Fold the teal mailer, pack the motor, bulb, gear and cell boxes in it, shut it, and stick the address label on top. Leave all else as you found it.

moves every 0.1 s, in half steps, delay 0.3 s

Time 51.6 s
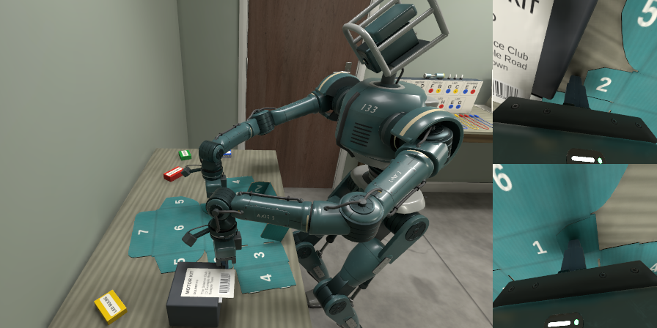C529 R478657452500600500482500598000e520602514 L491660385502600491482509598000e563599372

R500534500 L497506509
R500536500 L495506513
L495508513
L493508515
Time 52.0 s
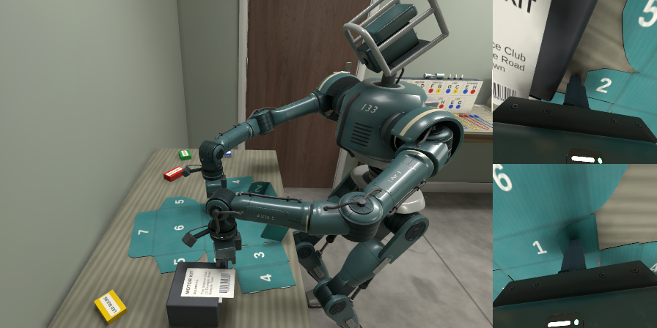C529 R478657452499600500482500598000e520602514 L491660385502600491482509598000e563599372

L494508516
L494500516
L494490516
L494478519
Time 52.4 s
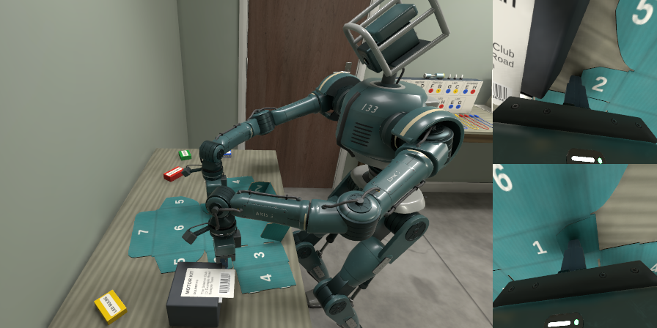C529 R478657452499600499482500598000e520602514 L491660387502600490482510598000e562600373

L493470524506502501500
L491466533510502500500
L491472533513502501500
L496502498506502501500
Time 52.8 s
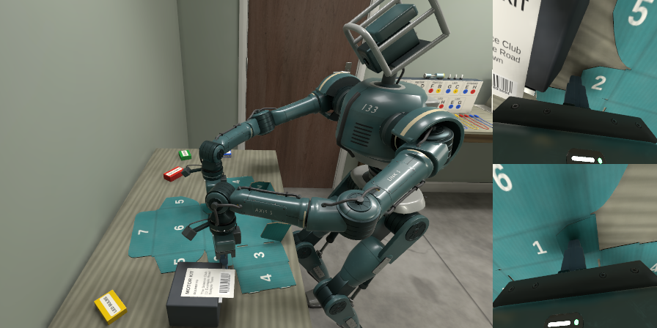C529 R478657452499600500482500598000e520602514 L491657387502599489481511598000e562599373

L504534463500502500500
L503548462497500499500
R498536501 L499542484
L495528513506500501500e498506504
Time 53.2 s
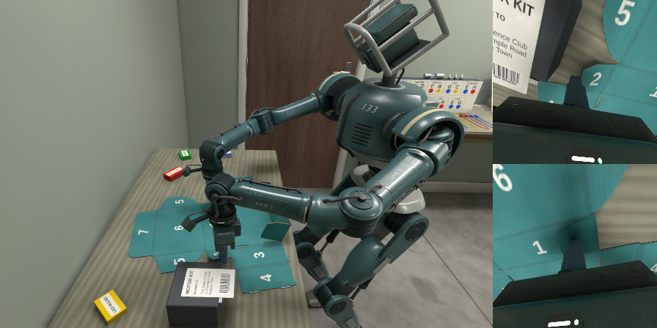C529 R478657452499600499482501598000e520602514 L491653388501600492483508598000e562597373

L493512524513500501500
L491490523513500501500
L492476520511500502500
L490464528
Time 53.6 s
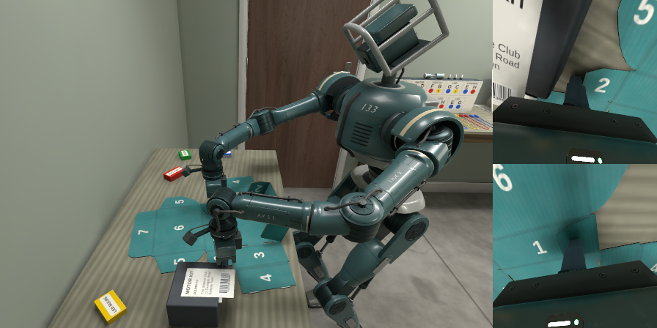C529 R478657452499600499482501598000e520602514 L491660387501600494483506598000e563600372

L489460537
L486460551
L484466565
L483480575
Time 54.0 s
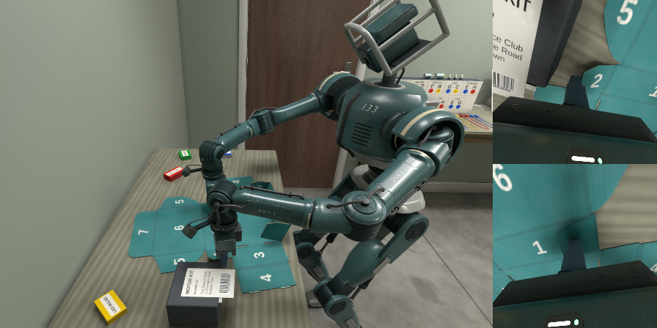C529 R478657452499600500482500598000e520602514 L491653390500600498482501598000e563598371

L482492573502500499500
L483508567
L484526562
L486548553e483512536
